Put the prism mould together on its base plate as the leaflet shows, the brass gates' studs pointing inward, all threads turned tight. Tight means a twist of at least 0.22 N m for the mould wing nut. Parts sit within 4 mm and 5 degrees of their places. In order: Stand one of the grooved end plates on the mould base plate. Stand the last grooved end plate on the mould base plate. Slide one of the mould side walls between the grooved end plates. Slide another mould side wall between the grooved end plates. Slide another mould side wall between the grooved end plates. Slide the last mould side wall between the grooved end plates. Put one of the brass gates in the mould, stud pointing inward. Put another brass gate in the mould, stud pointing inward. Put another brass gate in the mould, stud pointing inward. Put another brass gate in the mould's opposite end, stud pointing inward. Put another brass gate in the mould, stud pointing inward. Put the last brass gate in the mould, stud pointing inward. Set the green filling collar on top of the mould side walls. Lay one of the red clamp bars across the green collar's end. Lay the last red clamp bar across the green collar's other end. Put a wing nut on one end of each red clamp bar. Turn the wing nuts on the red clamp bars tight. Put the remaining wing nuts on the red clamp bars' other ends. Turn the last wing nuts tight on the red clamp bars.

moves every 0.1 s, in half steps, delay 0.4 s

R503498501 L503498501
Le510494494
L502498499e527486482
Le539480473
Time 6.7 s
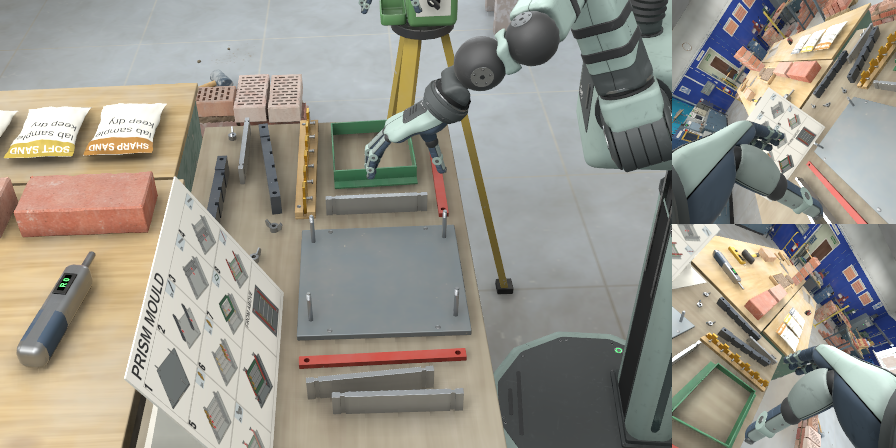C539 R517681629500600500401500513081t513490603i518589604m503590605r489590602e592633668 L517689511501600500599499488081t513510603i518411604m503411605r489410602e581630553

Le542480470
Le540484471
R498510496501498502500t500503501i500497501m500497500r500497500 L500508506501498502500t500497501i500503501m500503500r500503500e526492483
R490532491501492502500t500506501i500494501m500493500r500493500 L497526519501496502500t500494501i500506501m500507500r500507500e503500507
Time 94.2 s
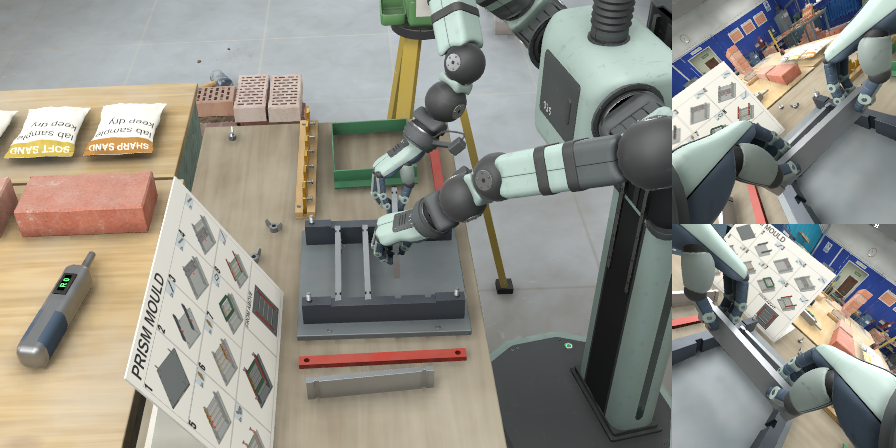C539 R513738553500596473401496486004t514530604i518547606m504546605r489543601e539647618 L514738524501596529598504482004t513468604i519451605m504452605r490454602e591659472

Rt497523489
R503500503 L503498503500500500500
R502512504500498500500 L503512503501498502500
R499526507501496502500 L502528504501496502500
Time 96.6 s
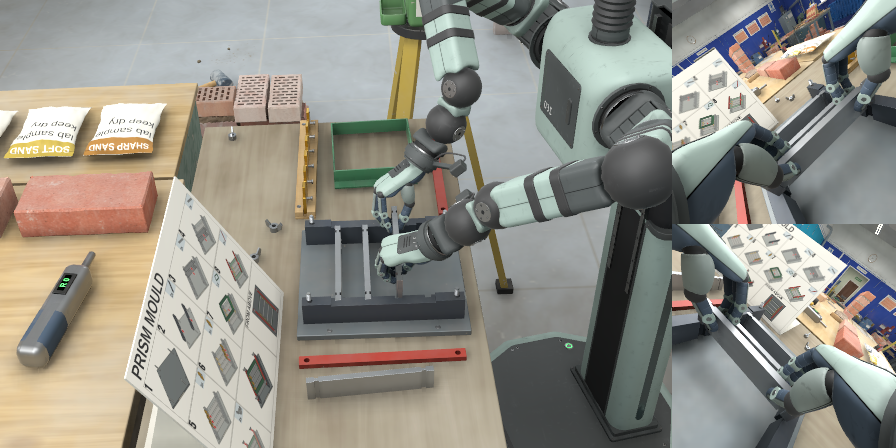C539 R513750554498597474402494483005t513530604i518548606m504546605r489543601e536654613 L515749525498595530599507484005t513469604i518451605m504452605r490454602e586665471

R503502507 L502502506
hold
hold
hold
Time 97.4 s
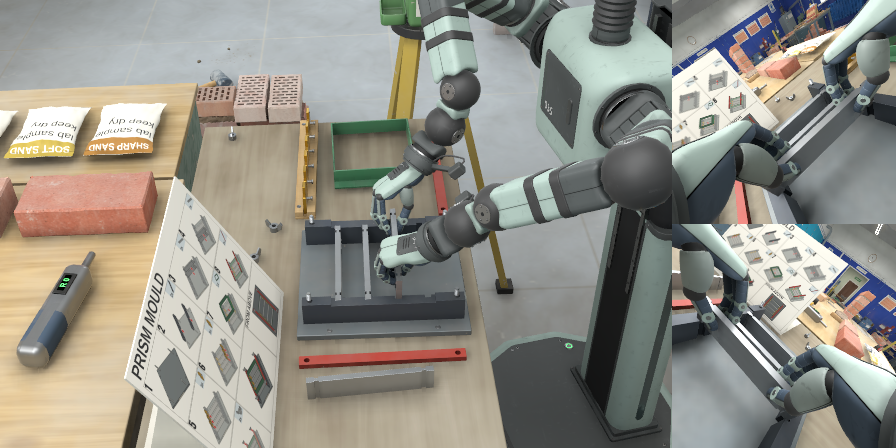C539 R512751554498596474402494483005t513530604i518548606m504546605r489543602e535654612 L515750525498595530599507484004t513469604i518451605m504452605r490455602e586665471

R503498503 L502500499
R505496502
R507496501 L506496500
R508496503
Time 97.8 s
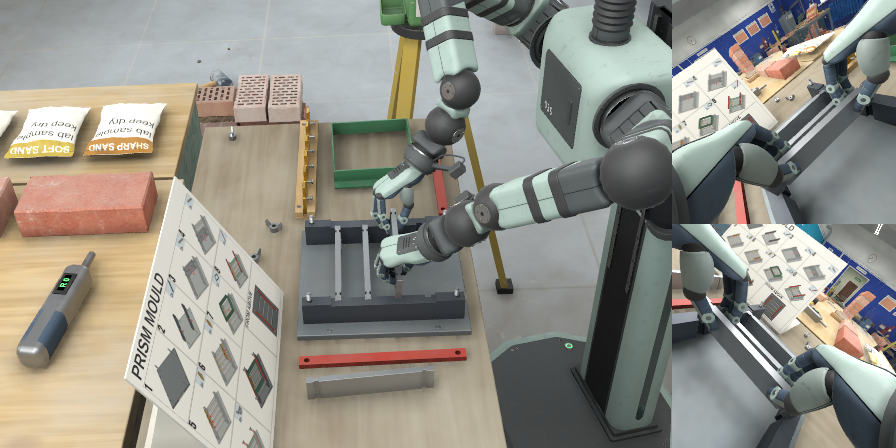C539 R512751554498596474402494483005t513530604i518548606m504546605r489543602e535654613 L515750525498595530599507484004t513469604i518451605m504452605r490455602e586665471

R506498504 L504498500
L503498501
R504498505
hold
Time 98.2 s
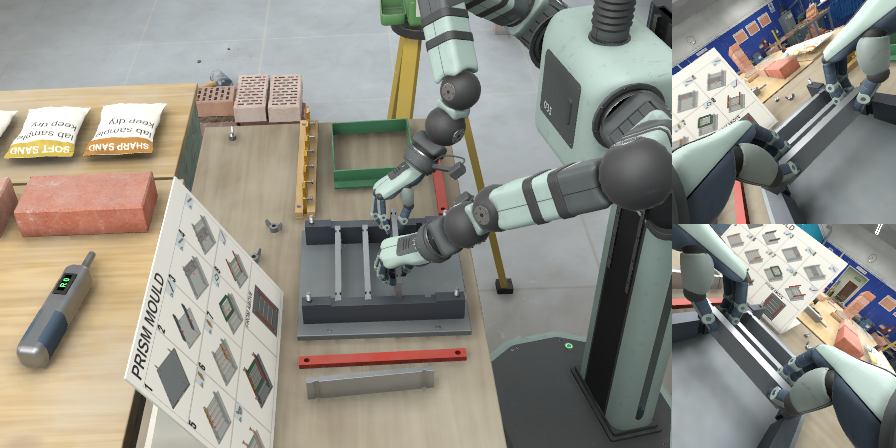C539 R512751554498597474402494483005t513530604i518548606m504546605r489543602e535654612 L515750525498595530598507484005t513469604i518451605m504452605r490454602e586666471

hold
R502504504500500494500i498482492m500495498 L501504502500500494500
R502512504499500487500 L501512502497500488500
R502526504 L501526502
R505536502 L503536501
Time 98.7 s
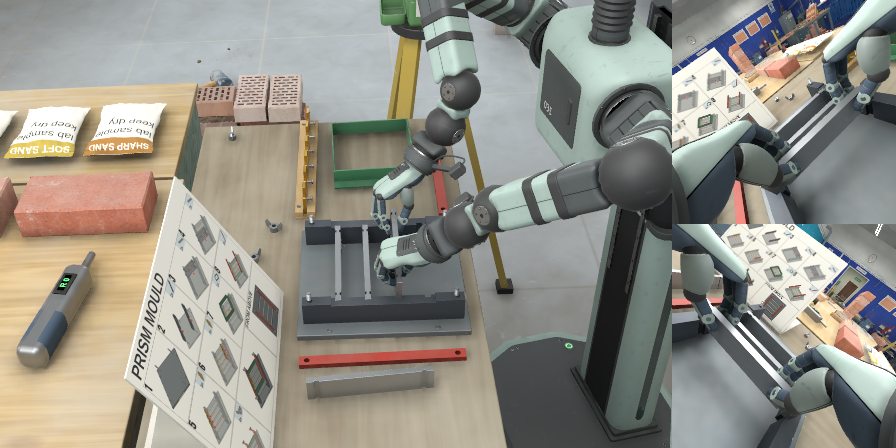C539 R512751554498596474402493483005t513530604i518548606m504546605r489543602e535654612 L515750525498595530598507484005t513469605i518451605m504452605r490455602e586666471

R506534500 L504534500
R508524499t497524489i493482491 L504524500
R509512501499498498500 L504512500
R507502501
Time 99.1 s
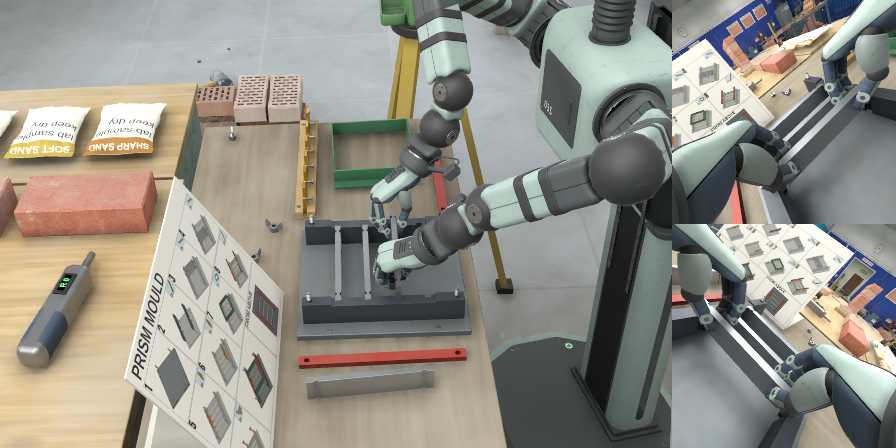C539 R512754555503596473401499484005t515529604i523547606m503545605r489542601e533657614 L514754525503596529599502484005t513469605i518451605m504452605r490455602e582666472

hold
hold
R507500501t498512496i498490496m500498499r501498499 L504500500t499487496i499507498m500503499r500504498
Rt501500500i501500500m500499500r500499500 Lt500499500i500501500m500501500r500501500
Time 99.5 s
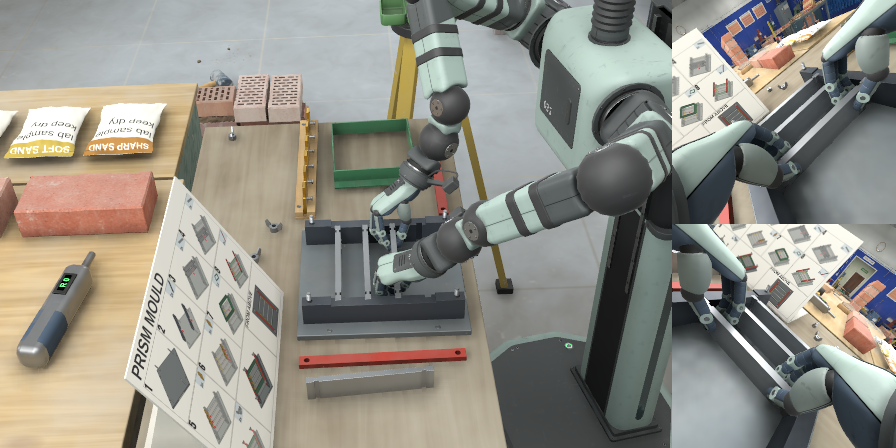C539 R512760554503596474401499484005t514529604i521547606m503546605r489542601e531661611 L514759525503596529599502484005t513469605i518451605m504452605r490455602e580669472

R507500501500500500500t500499500i500501500m500501500r500501500 Lt500501500i500499500m500499500r500499500
hold
Rt499499500i499500500m500501500r500501500 Lt500501499i500499499m500499499r500499500
Ri500500499m500501500r500501500 Lm500499500r500499500
Rt499495499i500504499m500505499r500505500 Lt500504500i500496500m500496500r500496499
Rt499496500i499505499m500507499r500509500 Lm500496500r501496499
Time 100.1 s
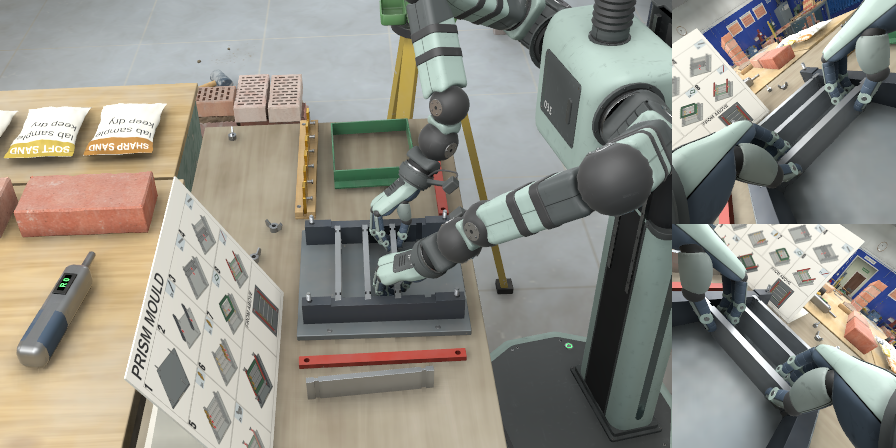C539 R512760555503596474401499484008t515528604i521549606m503547605r489543602e531661612 L514759525503596529599502484007t513470605i519449605m504451605r490454603e580669472

Rt499498500i498505499r500510500
Ri498502500m500502501r500506500 Lt500502500m500499500r500496500
R499488503t499497501i499504500m500504501r500506500 L502488504t500504500i499497500m500497500r499495501
R499470503 L500472504t500505500i499496500m500496500r499494501
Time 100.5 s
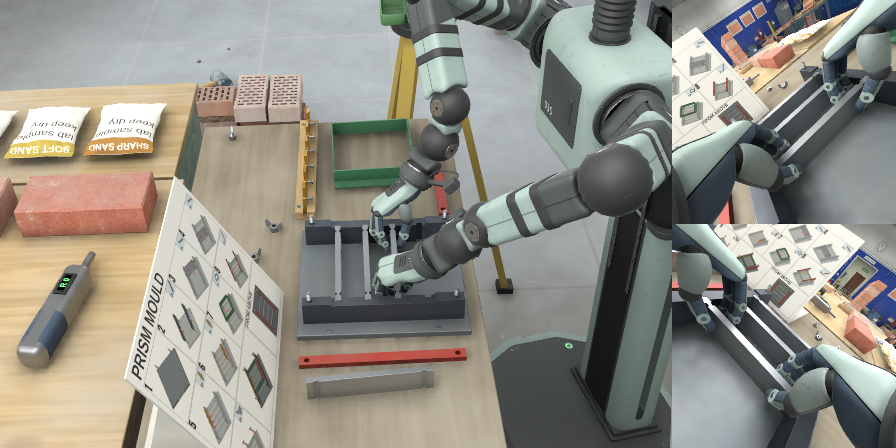C539 R512760554504596474401499484011t514527604i520551606m503549605r489546602e531661611 L514760525503596529599502484011t513472604i519447605m504449605r490451602e580669472

R502452504 L502452504i499497500
R503438503t500498500 L502438504502500499500i500499500r500497500
R503438503i499500500e514466529 L502438504
R501448502 L501450502i500501500
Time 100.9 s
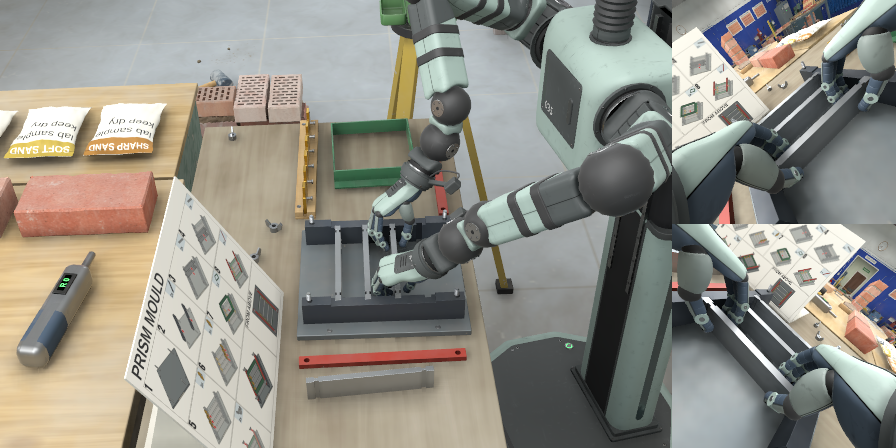C539 R512760554504596474401499484019t513524604i518556605m503555605r489556602e531660612 L515759525503596529599502484018t513475605i518444605m503446605r490446602e580669472

R501468502 L501470502
L501486502
R501496502
hold
